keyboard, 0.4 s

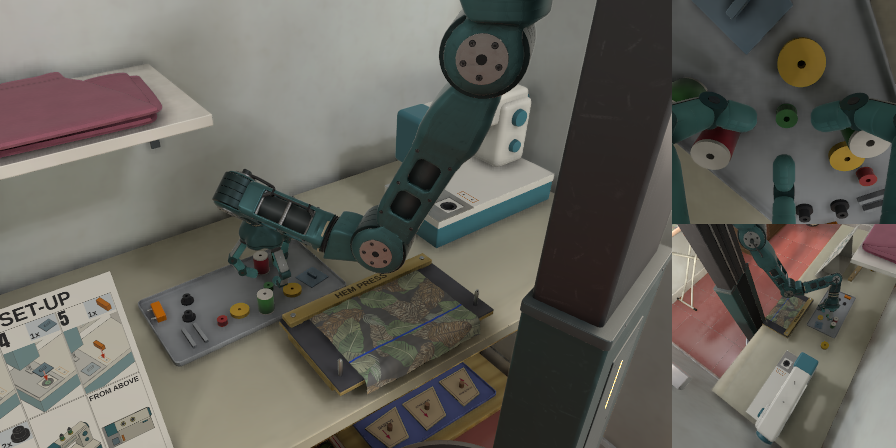R -145 735 926, 1 100 1, -45 1 -89, 45, tips 0 -31 136, 27 15 136, -27 16 137. Base. Camera 771, -1 55 83, 100 2 0

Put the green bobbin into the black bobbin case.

> a3 f5 s3
